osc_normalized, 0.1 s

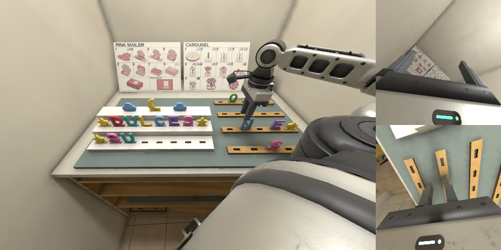R 264 -456 131, 0 1 -100, 79 -61 0, 28. L 458 84 763, 83 -54 -14, -38 -74 56, 110. Base. Head -38 44. Camera 105 -50 436, 57 -44 -69, -62 -79 0

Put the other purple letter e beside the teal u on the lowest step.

[-0.088, -0.140, -0.025, 0.000, 0.000, 0.000, 0.49, 0.000, 0.000, 0.000, 0.000, 0.000, 0.000, -1.00, 0.000, 0.000, 0.000, 0.000, 0.000]
